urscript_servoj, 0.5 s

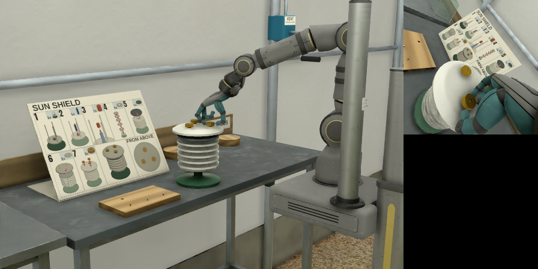R joints -19 -11 9 124 -1 31 4, 396 193 1024, -1 0 -100, 91 42 -1, 19, tips 14 17 90, 14 61 92, 6 37 60. Torso joints 516. Base. Camera -687 1350 1355, 68 -70 -22, -72 -70 0
servoj([-0.3321, -0.1979, 0.1581, 2.1579, -0.0121, 0.5460, 0.0753])
rq_move(194)
set_thumb([0.014, 0.017, 0.090])
set_index([0.014, 0.061, 0.092])
set_middle([0.006, 0.037, 0.060])
set_torso([0.516])
set_base([0.000, 0.000, 0.0000])

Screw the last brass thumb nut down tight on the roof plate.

servoj([-0.4936, 0.0710, -0.2460, 1.8802, 0.7193, 1.0734, -1.5350])
rq_move(193)
set_index([0.013, 0.061, 0.092])
set_middle([0.006, 0.037, 0.062])
